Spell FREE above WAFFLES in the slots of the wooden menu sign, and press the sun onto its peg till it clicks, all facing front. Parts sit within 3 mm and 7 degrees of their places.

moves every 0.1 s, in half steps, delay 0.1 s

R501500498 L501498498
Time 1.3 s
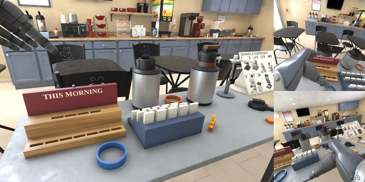C523 R587529326429558540529472591096t515488623i521606624m504606625r487607622l472604602e560539239 L445509341548571552568507427096t515512623i521394624m504394625r487393622l472396602e458543262

hold
Li501500500r500511501l500502501
Li502500500m501500500r500542494l502524507
Lm502500500r502564467l506554496
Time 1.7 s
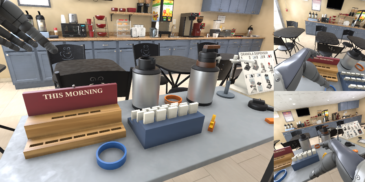C523 R587529326429558540529472592096t515488623i521606624m504606625r487607622l472604602e561539239 L445509341548571552568507427096t515512623i522395624m504394625r487399622l472397603e457543262

Li502500500r503553448l507562468
Lr502525453l504539454
Ll501513464
Lr500500492l501500485
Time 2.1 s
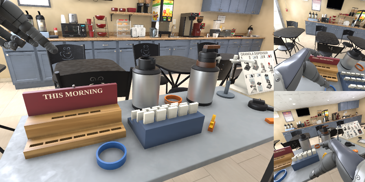C523 R587529326429558540529472592096t515488623i521606624m504606625r487607622l472604602e561539239 L445509341548571552568507427096t515512623i524395624m506394625r490460571l478462570e457543262

Lr500500497l501500497
Ll501500498 B504500495
B514499483
Ll500500498 B527497467
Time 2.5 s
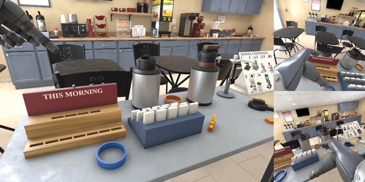C523 R588529326430558541530472591096t515488623i521606624m504606625r487607622l472604602e560539240 L446509342549571551567507426096t515512623i524395624m506394625r490460567l479461562e457543263

L501504509l500500498 B539495452
B547494442
B551494437
B551494437
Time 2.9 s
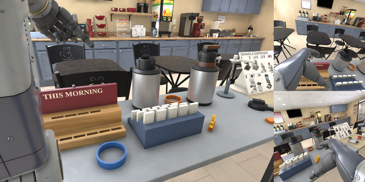C523 R600529334437558551543472586096t515488623i521606624m504606625r487607622l472604602e560539251 L462509372556571543555507417096t515512623i524395624m506394625r490460566l478461560e461543287

B547494441
B540495451
B529496464
B516498479
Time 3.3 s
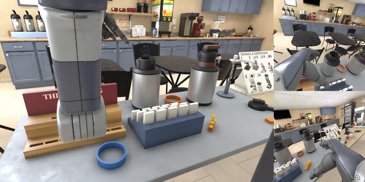C523 R614530340446558561557472577096t515488623i521606624m504606625r487607622l472604602e561539266 L485509401562571533540507409096t515512623i524395624m506394625r490460566l478461560e470543319

hold
hold
R496496494
hold
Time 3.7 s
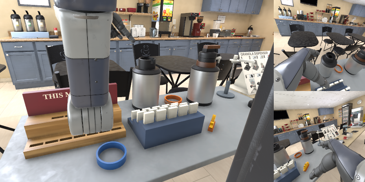C523 R616529339448558562559472576096t515488623i521606624m504606625r487607622l472604602e561538268 L488509402563571532538507408096t515512623i524395624m506394625r490460566l478461560e473543325

hold
hold
hold
hold
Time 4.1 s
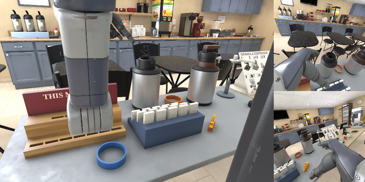C523 R616529340447558562559472576096t515488623i521606624m504606625r487607622l472604602e561539268 L489509404563571531538507408096t515512623i524395624m506394625r490460566l478461560e472543325

hold
L501498498
R500500500 L505498504502504501500
L511494511504510501500
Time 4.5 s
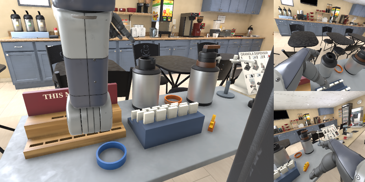C523 R616529340448558562559472576096t515488623i521606624m504606625r487607622l472604602e561539268 L489509404563571532538507408096t515512623i524395624m506394625r490460566l478461560e472543325

L515490516506516502500e476492517
L519488522506520502500e464488522
L520488525507524505500e457486524
L522492526506528507500e448480525
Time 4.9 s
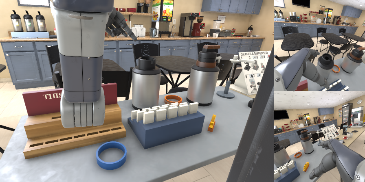C523 R616529340448558562559472576096t515488623i521606624m504606625r487607622l472604602e561539268 L493507408566571526525512404096t515512623i524395624m506394625r490460566l478461560e468542329

L518498526504530506500e440476522
L512508526502530507500e432472517
L500518523497526507500e425468510
L487530518493522506500e423464500
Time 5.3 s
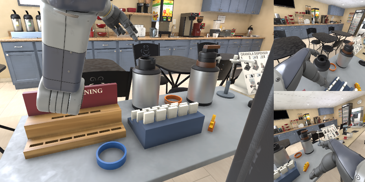C523 R616529340448558562559472576096t515488623i521606624m504606625r487607622l472604602e561539268 L496508414566574512502514401096t515512623i524395624m506394625r490460566l478461560e455536334

L473540513489518506500e424462492
L462546509487512506500e427460485
L455548504486508503500e433460479
L451548500486504503500e443462476
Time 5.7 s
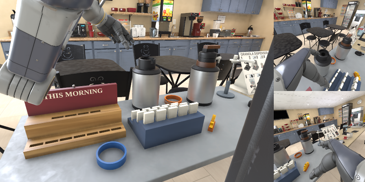C523 R616529340448558562559472576096t515488623i521606624m504606625r487607622l472604602e561539268 L489518417563578497489505401096t515512623i524395624m506394625r490460566l478461560e438528333

L451544499486500503500e454468476
L459534495489496502500e465474480
L470524495491496501500e476482484
L484512496e488490491
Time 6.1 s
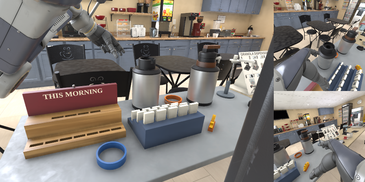C523 R616529340448558562559472576096t515488623i521606624m504606625r487607622l472604602e561539268 L479527416562578490490495401096t515512623i524395624m506394625r490460566l478461560e428521327

hold
L501498498
hold
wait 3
L501498496
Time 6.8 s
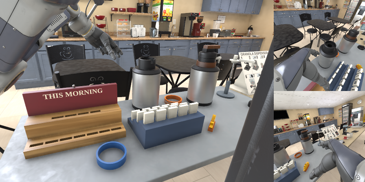C523 R616529340448558562559472576096t515488623i521606624m504606625r487607622l472604602e561539268 L478528416562578489490494401096t515512623i524395624m506394625r490460566l478461560e426519326

L502496494
hold
hold
L500510504497502501500t500498501i500503501m500502500
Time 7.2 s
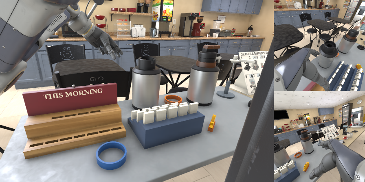C523 R616529340448558562559472576096t515488623i521606624m504606625r487607622l472604602e561539268 L478527416562578489490494401096t515512623i524395624m506394625r490460566l478461560e426519326

L499524515495502502500t500490501i500513501m500510500
L499542525489502506500t500489501i500515501m500512500
L500556532481504510500t500486501i500512500m500512500
L501564537476506512500t500488500i500510500m500512500
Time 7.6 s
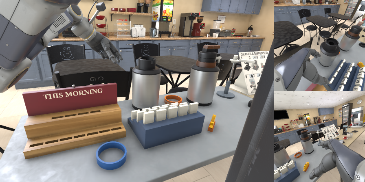C523 R616529340448558562559472576096t515488623i521606624m504606625r487607622l472604602e561539268 L477534420559579483489487401081t515502624i524408626m506404625r490460566l478461560e426518330

L500566539475506516500t500488500i500511500m500512500e507466567
L498568540475504516500t500488500i500511500m500512500e515464572
L498568540476504517500t500488500i500511500m500512500e528468573
L499562532482504514500t500489500i500511500m500512500e532478562
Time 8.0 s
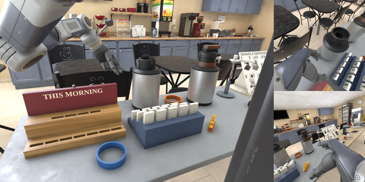C523 R616529340448558562559472576096t515488623i521606624m504606625r487607622l472604602e561539268 L477550428550579464487466407053t515488625i524421626m506418625r490460566l478461560e429512344

L500550523488502508500t500491500i500506500m500511500e529488543
L500528511494500504500t500497500i500505500m500505500
Lt500497500m500503500
Lt500500499
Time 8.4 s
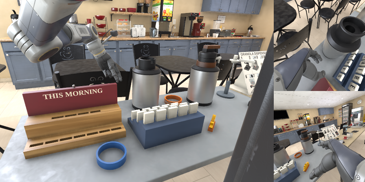C523 R616529340448558562559472576096t515488623i521606624m504606625r487607622l472604602e561539268 L476559433545578457487457410034t515479625i524429626m506430625r490460566l478461560e434508354

Lt500491498i499506498m500505498r500500498l501500498
L501500496t500498500i500500499m501501500r500500499l500500499
L512504492501498503500t500492499i500504499m500503499l500500499
L526510482502496505500t500502501i500497501m500498501r500500501l500500501
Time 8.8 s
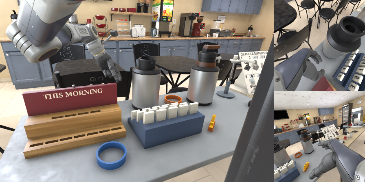C523 R616529340448558562559472576096t515488623i521606624m504606625r487607622l472604602e561539268 L477559432545579457488458410026t515474624i523433624m506432625r490460565l479461559e434508354

L544518468505490510500i500498501
L559526456504484517500
L568528451505480519500e499524474
L570528452507478522500
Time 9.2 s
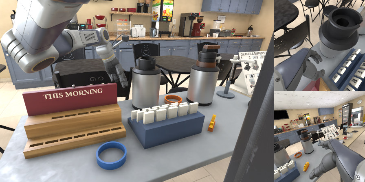C523 R616529340448558562559472576096t515488623i521606624m504606625r487607622l472604602e561539268 L487564425540584463500460409029t515475624i524431625m506431625r490460566l478461560e434513349

L569528454506476524500
L569530454506476524500
L569536454504476523500
L564542456502478522500e543520521
